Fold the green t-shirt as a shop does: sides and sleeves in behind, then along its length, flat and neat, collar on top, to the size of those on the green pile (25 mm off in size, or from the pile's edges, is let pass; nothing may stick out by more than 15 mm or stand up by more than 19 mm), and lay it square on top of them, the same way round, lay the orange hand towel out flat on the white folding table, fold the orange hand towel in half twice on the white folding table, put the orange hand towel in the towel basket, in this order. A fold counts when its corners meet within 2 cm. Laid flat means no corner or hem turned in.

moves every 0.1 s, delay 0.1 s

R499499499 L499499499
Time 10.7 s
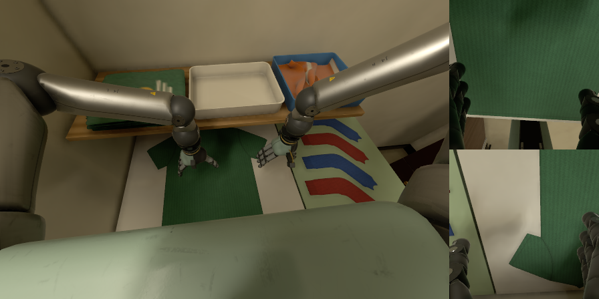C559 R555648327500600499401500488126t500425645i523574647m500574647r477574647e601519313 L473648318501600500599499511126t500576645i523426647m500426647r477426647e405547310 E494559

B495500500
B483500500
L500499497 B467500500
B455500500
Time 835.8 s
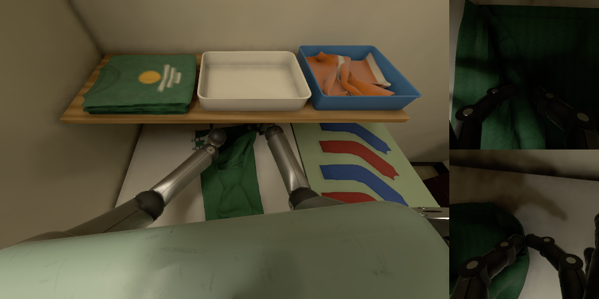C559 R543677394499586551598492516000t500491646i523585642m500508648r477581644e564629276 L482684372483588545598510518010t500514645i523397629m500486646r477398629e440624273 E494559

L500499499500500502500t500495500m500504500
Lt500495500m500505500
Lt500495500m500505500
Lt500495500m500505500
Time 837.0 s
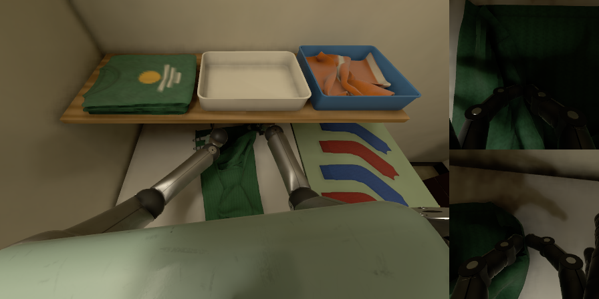C559 R543677394499586551598492516000t500491646i523585642m500508648r477581644e564629276 L482684372481588544598512518000t500507646i523405635m500491648r477403633e440624274 E494559

L501494501500501500500i500507504r500506505
L501489503501502499500i500507504r500507505
L500486506501503498500i500507504r500507504
L500486507501504498500i500507504r500507504
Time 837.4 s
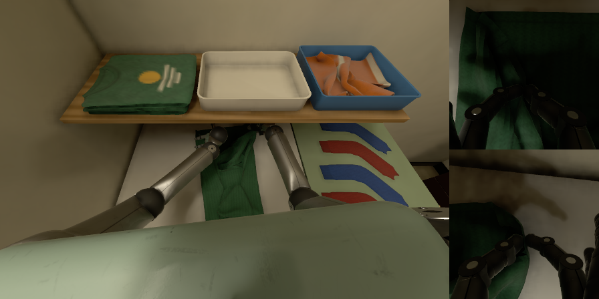C559 R543677394499586551598492516000t500491646i523585642m500508648r477581644e564629276 L482681373482587545598511517000t500507646i523412640m500491648r477409638e440624274 E494559

L500485508501504499500i500507504r500507504e497498503
L498487508502503499500i500507504r500507504
L496487510502502499500i500506503r500506503
L495489510501502499500
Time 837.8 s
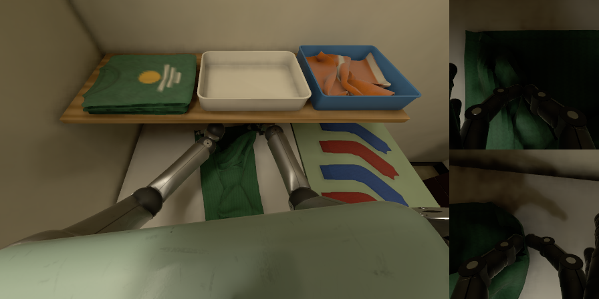C559 R543677394499586551598492516000t500491646i523585642m500508648r477581644e564629276 L482675377486587548599509512000t500507646i523419644m500491648r477417643e438623275 E494559

L493490511501502499500r500503501
L491491511502502499500r500503501
L490493511
L490494510501501500500
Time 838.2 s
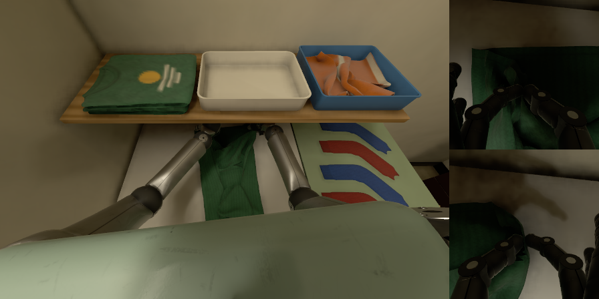C559 R543677394499586551598492516000t500491646i523585642m500508648r477581644e564629276 L479672382489586550599508509000t500507646i523422645m500491648r477422645e438623276 E494559

L494496506
hold
L499499499
hold
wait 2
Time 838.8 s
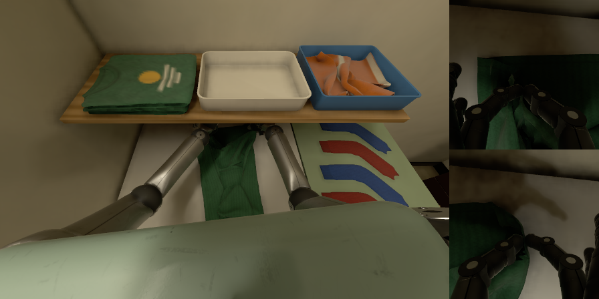C559 R543677394499586551598492516000t500491646i523585642m500508648r477581644e564629276 L477671385489586550599508509000t500507646i523422645m500491648r477423645e438622277 E494559

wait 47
R500498500 L495498503
L491497508501501499500
R499498500 L488497510
L486498509500501500500
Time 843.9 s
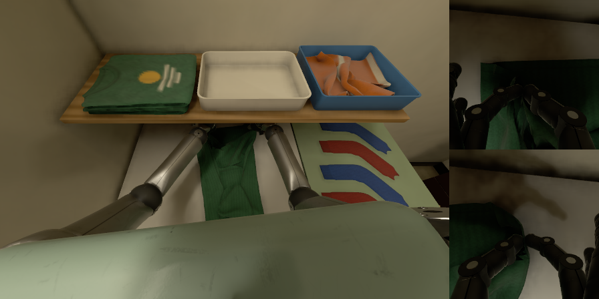C559 R543677394499586551598492516000t500491646i523585642m500508648r477581644e564629277 L474670388490586551599507508000t500507646i523422645m500491648r477423645e438622277 E494559

R499498500 L485498509500502500500
R499498500 L484498508
R499497500 L483499505501502500500
R500497500 L482499503
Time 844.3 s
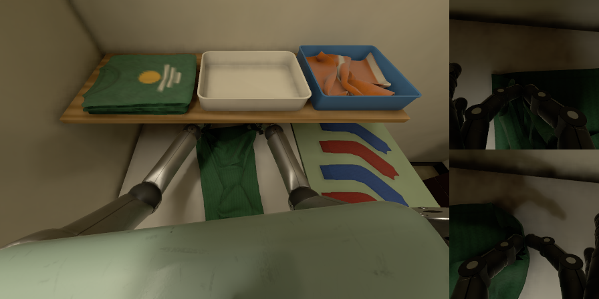C559 R543676395499586551598492516000t500491646i523585642m500508648r477581644e564629277 L467670392491585551600507505000t500507646i523422645m500491648r477423645e437622278 E494559

L482501501500502500500
R499498500500501500500 L483502501
R499498501 L484503500499501500500
L484504500499501500500e494499500
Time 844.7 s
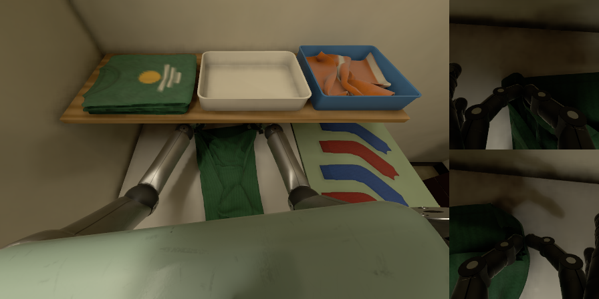C559 R543676395500586551599492515000t500491646i523585642m500508648r477581644e564629277 L461671392492586551600507503000t500507646i523422645m500491648r477423645e436622277 E494559

L485505499
R500498500 L486504499500501500500
L492502499
R500499499
